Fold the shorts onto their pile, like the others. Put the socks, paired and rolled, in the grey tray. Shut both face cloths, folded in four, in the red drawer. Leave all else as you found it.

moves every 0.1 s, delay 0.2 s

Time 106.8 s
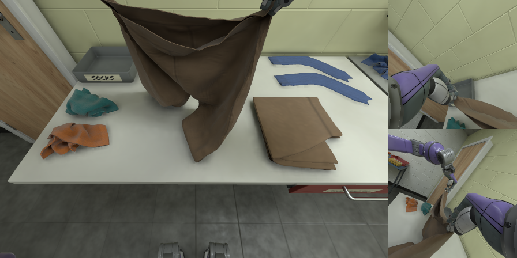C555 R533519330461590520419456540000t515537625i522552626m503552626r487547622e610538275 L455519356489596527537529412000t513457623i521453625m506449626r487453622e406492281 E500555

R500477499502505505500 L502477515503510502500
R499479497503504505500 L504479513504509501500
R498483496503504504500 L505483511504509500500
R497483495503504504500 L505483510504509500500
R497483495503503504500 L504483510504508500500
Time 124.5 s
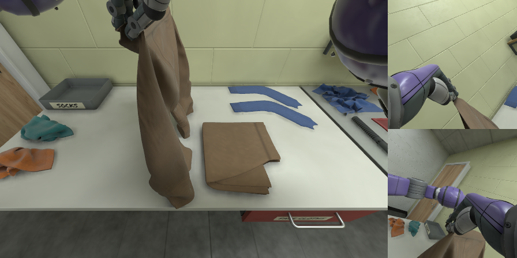C545 R480509308445575537437434542000t515537625i522552626m503552626r487547622e584530295 L480509393524580554467560427000t513456623i521453625m506448627r487453622e418510293 E500545

R481515507499499498500 L482515507501497500500
R482515506499498497500 L482516507501497500500
R482515506498499497500 L481516506501497500500
R480516505498499498500 L481516504501497500500e491506496
R479516504498499498500e484503505 L481516504501497499500
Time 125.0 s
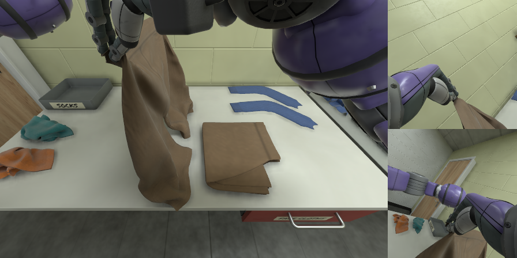C545 R470518312448579533434438542000t515537625i522552626m504552625r487547622e576533298 L470518397522579557472561426000t513456623i521453625m506449627r487453622e413516292 E500545

R480516503498499497500 L480516504501497499500
R481515504499499497500 L481516504501497500500
R480516504499499497500 L481517504501497500500
R480516504498499497500 L481516505
R479516504498499497500 L480517505500497500500
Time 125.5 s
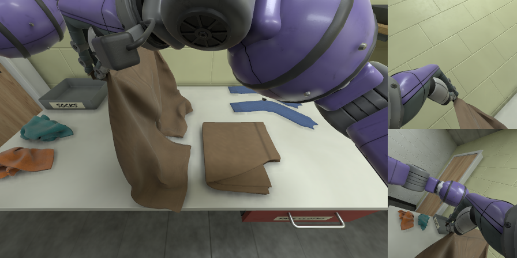C545 R459526314452582530430443543000t515537625i522552626m504552625r487547622e567535301 L460526399519578560476563426000t513456623i521453625m506449627r487453622e408520289 E500545

R480516504498500498500 L481516504501497500500
R480516504498500498500 L480517504501497500500
R480516504498499497500 L480516504501497500500
R480516504498499497500 L481516505501497500500
R480516504498499497500 L480516505501497499500
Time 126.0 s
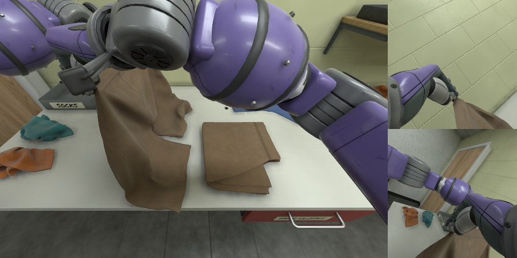C545 R449535317456586527427448545000t515537625i522552626m504552625r487547622e557537302 L449535402516577561480564426000t513456623i521453625m506449627r487453622e404526287 E500545

R481516504 L481516504
R488509502499499499500 L489509502500499500500
R496503500 L497504501i497520489
R500500499500500500500e501496500
hold
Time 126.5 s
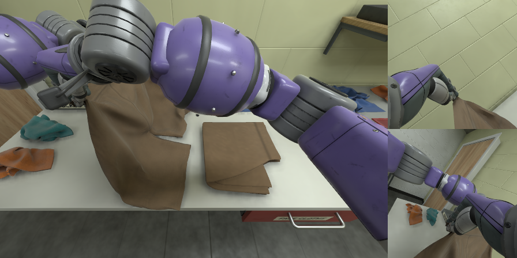C545 R439543318459588524424453545000t515537625i522552626m504552625r487547622e548539303 L440543403515577563483564425000t513456623i521454624m506448627r487453622e403529286 E500545

Lt508465479m500516491
hold
R501499500 Lt508465479i497520489m501517491
hold
hold
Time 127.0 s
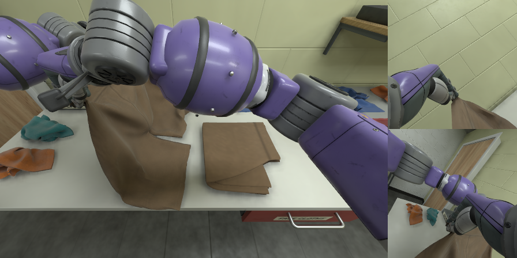C545 R439544319459588524424453545000t515537625i522552626m504552625r487547622e548539303 L440544404514577562483564425000t512453622i521455624m503449627r487453622e403530286 E500545

Li497519489
hold
Lt509467480
hold
hold
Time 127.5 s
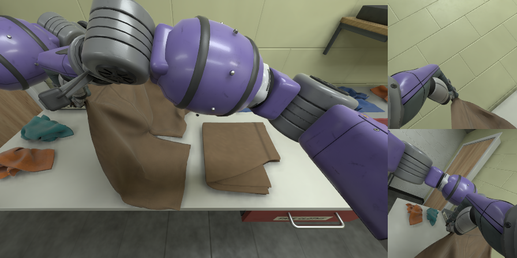C545 R439544319459588524424453545000t515537625i522552626m504552625r487547622e549539303 L440544404514577563483564425000t512453622i521456623m502449627r487453622e403530286 E500545

hold
hold
hold
hold
hold
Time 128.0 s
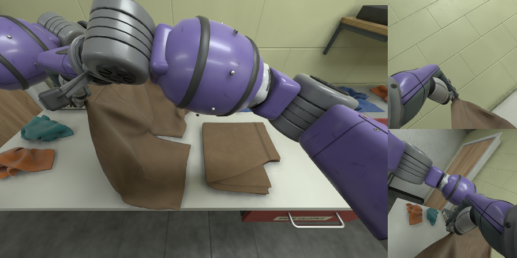C545 R439544319459588524424453545000t515537625i522552626m504552625r487547622e549539303 L440544404514577563483564425000t512453622i521456623m502449627r487453622e403530286 E500545

hold
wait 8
B500501500
R502500499 L502499500
R503500499 L503500500 B501503500
R504500499 L504500499 B501504500
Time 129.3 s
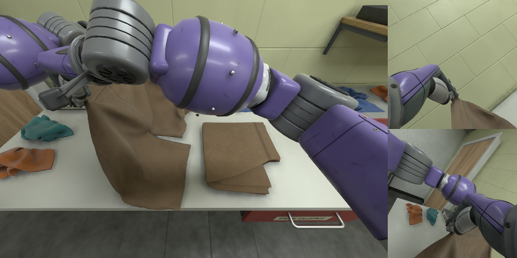C545 R439544319459588524424453545000t515537625i522552626m504552625r487547622e549539303 L440544404514577563483564425000t512453622i521456623m502449627r487453622e403530286 E500545

R504500499 L504500499 B501505500
R505500498 L504500499 B501505500
R506499498 L507500499 B501506500
R507499498 L508500499 B502507500
R508500498 L508500498 B502508500
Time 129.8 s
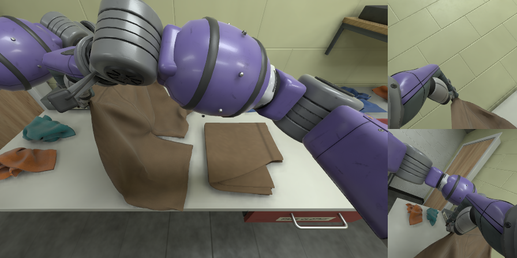C545 R442544318459588524424453545000t515537625i522552626m504552625r487547622e551539303 L442544403514577563483564425000t512453622i521456623m502449627r487453622e403530286 E500545

R509500498 L509500498 B502509500
R510500497 L510501498e502499502 B502510500
R511500497 L510499498 B502511500
R511500497 L511499498 B503511500
R511500497 L511501498 B503512500
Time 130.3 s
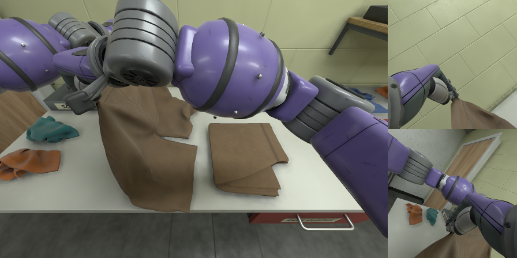C545 R447544317459588524424453545000t515537625i522552626m504552625r487547622e555540302 L447544402514577563483564425000t512453622i521456623m502449627r487453622e404531287 E500545

R512500497 L513501498 B503513500
R513500497 L514499497 B503513500
R513499496 L513499497 B503513500
R515499496 L515500497 B503514500
R516500496 L515501497 B503515500
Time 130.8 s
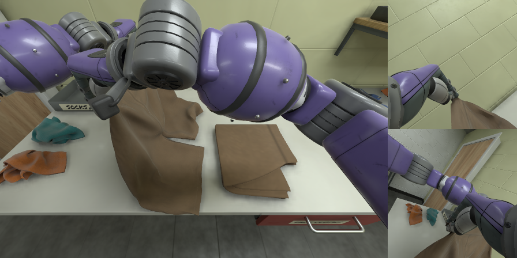C545 R453544315459588524424453545000t515537625i522552626m504552625r487547622e562541301 L454544401514577563483564425000t512453622i521456623m502449627r487453622e406532288 E500545

R515500496 L515500497 B503516500
R515500496 L516500497 B503516500
R516500496 L516500496 B504516499
R517500496 L516500496 B504517499
R517500496e517496495 L517500497 B504517500
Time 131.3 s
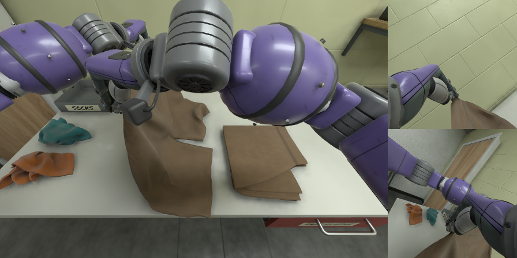C545 R462544313459588524424453545000t515537625i522552626m504552625r487547622e569542300 L462544399514577563483564425000t512453622i521456623m502449627r487453622e409534289 E500545

R516500496 L517500497e507499505 B504517500
R517499495 L517499496 B504517500
R517500496 L517499497 B503517500
R517500496 L517501497 B503517500
R517500496 L517500496 B504517500
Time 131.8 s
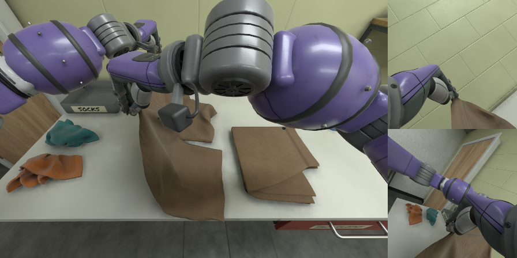C545 R471543311459588524424453545000t515537625i522552626m504552625r487547622e579541297 L471543397514577563483564425000t512453622i521456623m502449627r487453622e412535291 E500545

R516499496 L517500496 B504517500
R517500496 L517500497 B504517500
R516500496 L516500497 B504516500
R516500495 L516499496 B504516500
R516500496 L516500497e508499504 B503516500
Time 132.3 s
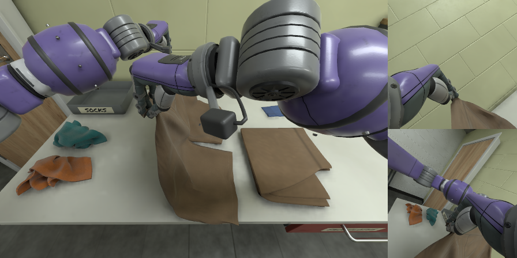C545 R480544309459588524424453545000t515537625i522552626m504552625r487547622e588542292 L480544394514577563483564425000t512453622i521456623m502449627r487453622e416536294 E500545

R515500496 L515500497e508499504 B503516500
R515499496 L515500496e509499505 B503515500
R515500496 L515500497 B503515500
R515500497 L515500498 B503514500
R514500497 L514499497 B503514500
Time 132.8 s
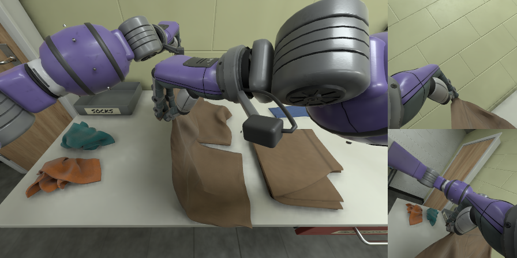C545 R488544307459588524424453545000t515537625i522552626m504552625r487547622e596542287 L488544392514577562483564425000t512453622i521456623m502449627r487453622e420536296 E500545

R512500497 L512500497 B503513500
R512499497 L512500497 B503513500
R512499497 L511500498 B503512500
R511500497 L511500498 B503511500
R510500497 L510500498 B502510500
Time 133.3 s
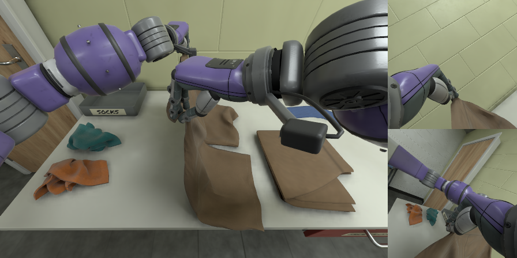C545 R495543306459588524424453545000t515537625i522552626m504552625r487547622e603541281 L495544391514577563483564425000t512453622i521456623m502449627r487453622e424537298 E500545

R509500497 L510500498 B502509500
R508500497 L509499498 B502508499
R508500498 L508500499 B502508499
R507500499 L506500500 B501507500
R506499498 L505500499 B501506501
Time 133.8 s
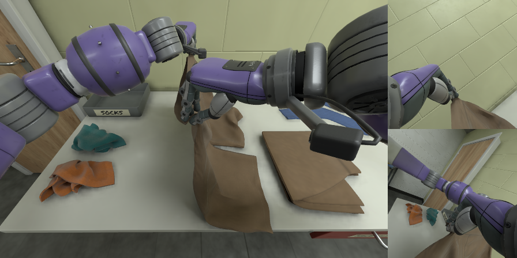C545 R500544305459588524424453545000t515537625i522552626m504552625r487547622e608541276 L500543390514577562483564425000t512453622i521456623m502449627r487453622e428537299 E500545

R505499498 L505500499e503497501 B501505500
R504500499 L505500499 B501504500
R503500500 L503500500
R502500499 B500501500
L501500500
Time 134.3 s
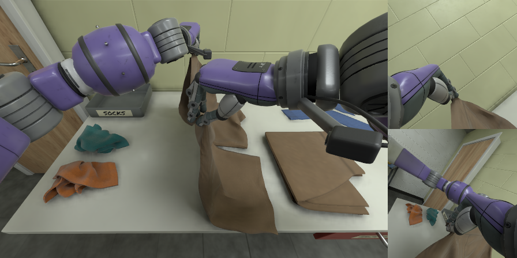C545 R503544304459588524424453545000t515537625i522552626m504552625r487547622e610540272 L503544389514577563483564425000t512453622i521456623m502449627r487453622e429537300 E500545

L501499500
hold
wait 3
L500500500
R498501500 L498501500
R490509501499501499500 L491509501499500500500
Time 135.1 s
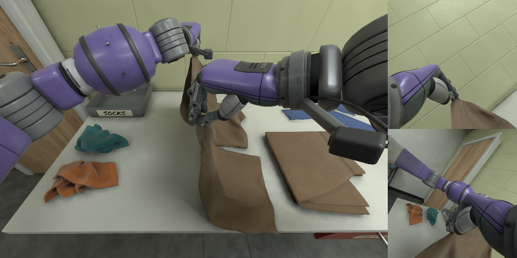C545 R503544304459588524424453545000t515537625i522552626m504552625r487547622e611540272 L503544389514577563483564425000t512453622i521456623m502449627r487453622e430537300 E500545

R481518501498503497500 L482517502498501500500
R476523502498504496500 L477522503497501501500
R475524502498504497500 L476521504497501501500
R476523501498504497500 L478521503497501501500
R476523501498504497500 L478521503497501501500
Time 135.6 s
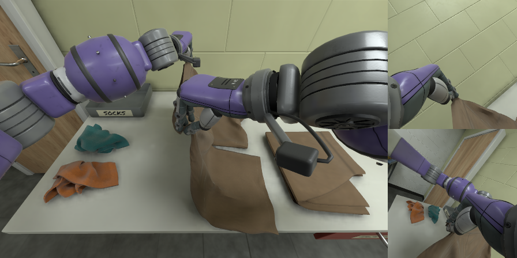C545 R495551305463590523424457549000t515537625i522552626m504552625r487547622e604544279 L496551390514579560482562423000t512453622i521457623m502449627r487453622e425539298 E500545

R475524501498504496500 L477521503497501500500e485502493
R475524501498504496500 L476521503497501500500e486501493
R476523502498504497500 L477520503497501501500
R476523501497504497500 L477521503497501501500
R476524501497504496500 L478522503497501501500
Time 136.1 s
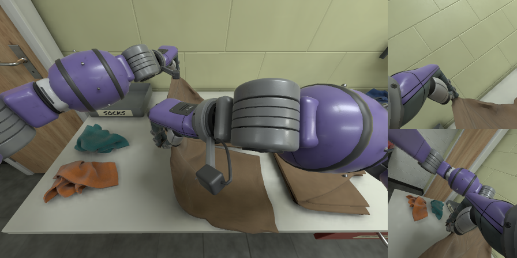C545 R483564306471593522426463556000t515537625i522552626m504551625r487547622e588552289 L484562391514582555480557420000t511453622i521457623m502449627r487453622e417542294 E500545

R476523501498504496500 L478520503497501501500
R478523501498505497500e472509507 L481519502497501501500
R481523501497505497500 L485516501497501501500
R482522501497505496500 L486516501497500501500
R482522501497505496500 L486515501497500500500
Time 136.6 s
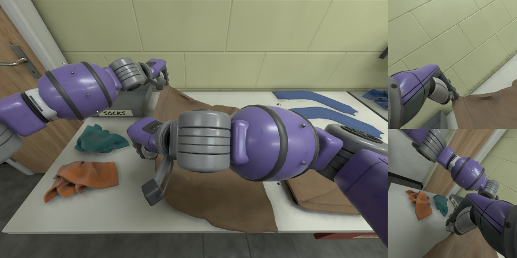C545 R471576307478595520429470563000t515537625i522552626m504551625r487547622e572559294 L473573392514585550477552418000t511453622i521457623m502449627r487453622e412544291 E500545

R482522501496504497500 L487516501497500500500
R482523501496504497500 L486516501497500501500
R482523501497505497500 L487516501497500501500
R481523501497505496500 L486516501497500501500
R482522501497505496500 L486516501497500501500
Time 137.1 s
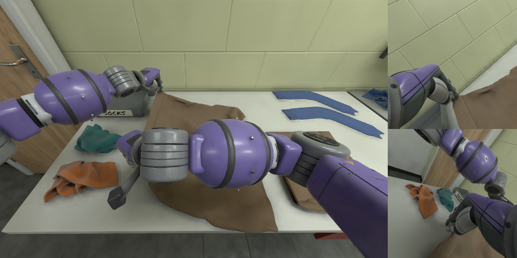C545 R461588307485598515432479571000t515537625i522552626m504551625r487547622e560564295 L465582393513588545477547415000t511452622i521457623m502449627r487453622e410545289 E500545

R482521501497505497500e477505498 L486515501497500501500
R485520500496504497500 L490512501497500501500
R488518501496503497500 L493508500497500501500
R490517500496503497500 L495506500497500501500
R490516500496503497500 L494506500497500501500
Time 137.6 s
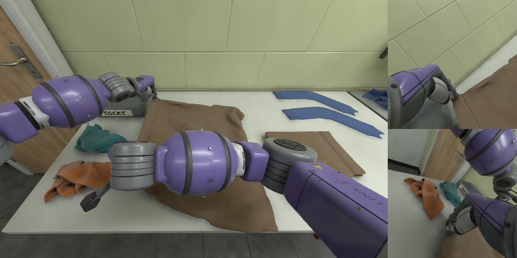C545 R453599308492599509437488577000t515537625i522552626m504551625r487547622e547567294 L459590393511591540476542412000t511452622i521457623m502449627r487453622e409546289 E500545

R490515500497503497500 L495507500497500501500e501494502
R490516501497503497500e486496500 L495507500497500501500
R490516501496503497500e487490503 L494506500
R491514500496503498500e487494501 L494506500498500500500
R494509500 L496505500498500500500
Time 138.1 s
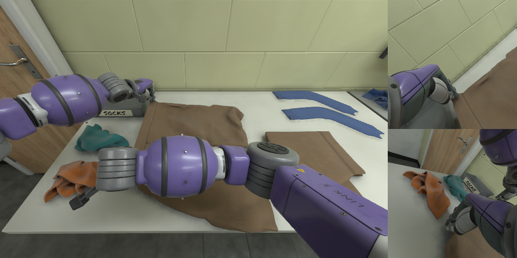C545 R448608308498600503441497581000t515537625i522552626m504551625r487547622e539569292 L456594393510593535475536410000t512452622i521457623m502449627r487453622e409544290 E500545

hold
hold
hold
hold
E500511
E500534
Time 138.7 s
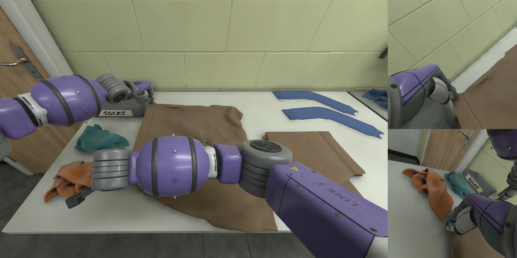C545 R446611308500600500443499582000t515537625i522552626m504551625r487547622e536567292 L454595392510594533475534409000t512452622i521457623m502449627r487453622e409543290 E500545

E500555
E500561
E500545
hold
hold
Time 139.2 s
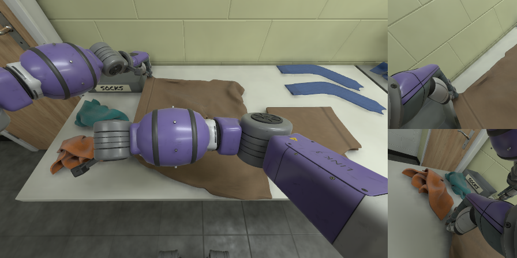C555 R446608311499600500443499582000t515537625i522552626m504551625r487547622e536564295 L455592395510594533475534409000t512452622i521457623m502449627r487453622e410540292 E500555

hold
hold
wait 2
Ri496474487m501488494
Rt504530485i498484492m501495496r499506501
Rt501505496i499504499m501510500r500513501
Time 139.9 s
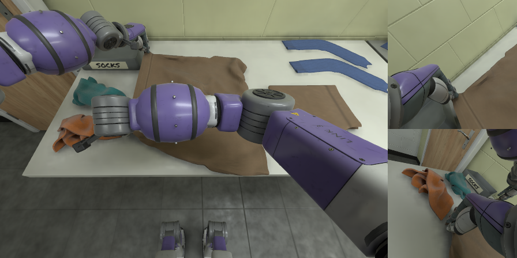C560 R446606312499600500443499582000t515537625i522552626m503551625r487547622e536563296 L455591396510594533475534409000t512452622i521457623m502449627r487453622e410539293 E500560

Rt500486500i501516500m502518501r499522500
Rt502482500i503519499m502515500r500517500
Rt501481501i503518499m501514500r501508499
Rt500492500i501507499m500506500r501506499
Ri500501500
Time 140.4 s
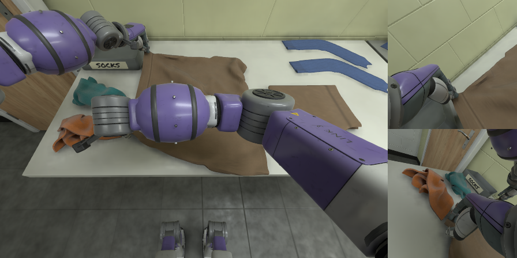C560 R446606312499600500443499582028t515526624i521568625m504568625r487568622e536563296 L455591396510594533475535410000t512452622i521457623m502449627r487453622e410539293 E500560

R501498500t500499500i499500500m500501500r500506500
R502489500t500495500i499505500m500505500r500507500
R503478500
R503472500m500504500e500481510
R503470500e500478511
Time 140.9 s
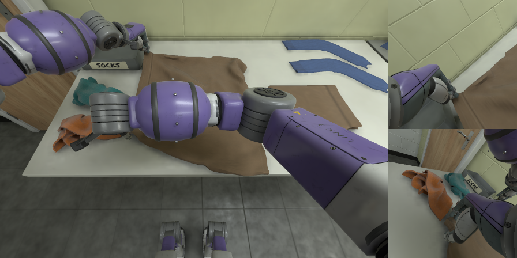C560 R446603312499600500443499582042t515518624i521576625m504575625r488576622e536562296 L455591396510594533475535410000t512452622i521457623m502449627r487453622e410539293 E500560

R503470500e499481508
R505473501
R517479506
R531485512500501499500
R537488514500502499500
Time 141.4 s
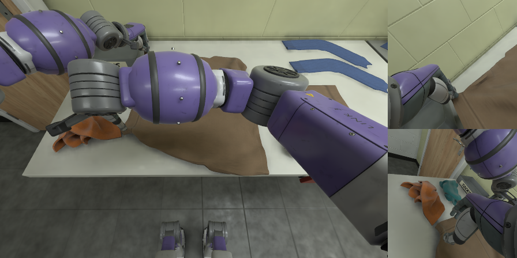C560 R449588312499600500443499582047t515516624i521578625m504578625r488578621e537554301 L455591396510594533475535410000t512452622i521457623m502449627r487453622e410539294 E500560

R538488514500502500500
R538488515e537493502
R537489514499501500500e536491500
R538489514499502499500
R538488514
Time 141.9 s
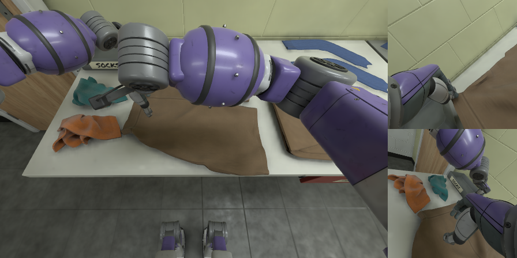C560 R468581319499600501445499584047t515516624i521578625m504578625r488578621e554551302 L455591396510594533475535410000t512452622i521457623m502449627r487453622e410539293 E500560

R538489514500501500500
R538488515500502500500
R538489514
R537489514500501500500e532490490
R538488514500501500500e532488489
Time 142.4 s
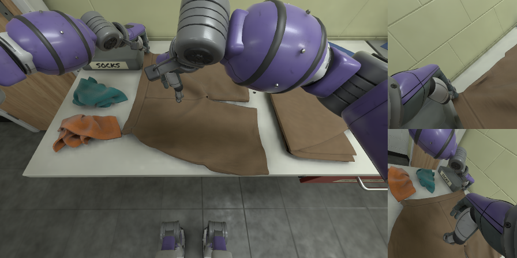C560 R489576327500600500448500585047t515516624i521578625m504578625r488578621e573548300 L455591396510594533475535410000t512452622i521457623m502449627r487453622e410539293 E500560

R538488514500502500500
R537489514
R538489515500502500500
R538493514500502499500
R539497513500502499500
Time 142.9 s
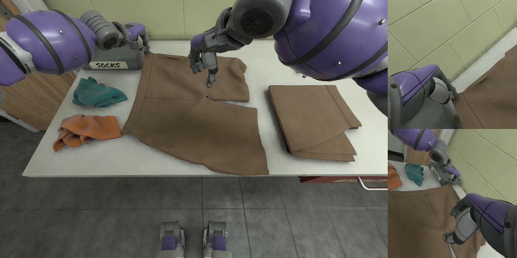C560 R509569334499600500450500587047t515516624i521578625m504578625r488578621e590543293 L455591396510594533475535410000t512452622i521457623m502449627r487453622e410539293 E500560

R540499512500503500500
R540499513500503500500
R540499513500503500500
R540499513e520492481
R541499513500503500500
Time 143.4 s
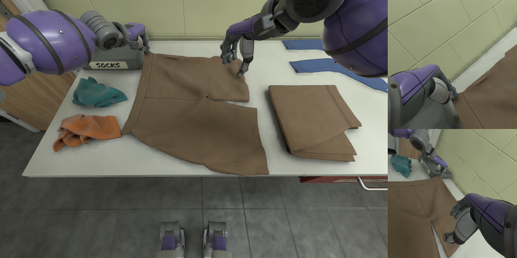C560 R531567341500600500454500589047t515516624i521578625m504578625r488578621e603541283 L455591396510594533475535410000t512452622i521457623m502449627r487453622e409539293 E500560

R541498513500503500500
R540498513500503500500
R539499513500503500500
R540499513
R541499513500502499500
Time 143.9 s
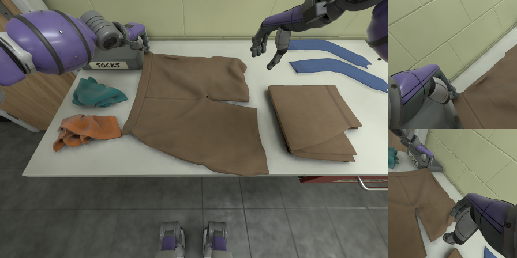C560 R552567348500600500459500591047t515516624i521578625m504578625r488578621e612538274 L455591396510594533475535410000t512452622i521457623m502449627r487453622e410539293 E500560

R540499513500503499500
R539499513500503500500
R539499513500503500500
R541499513500503500500
R540498513500503500500e502495498
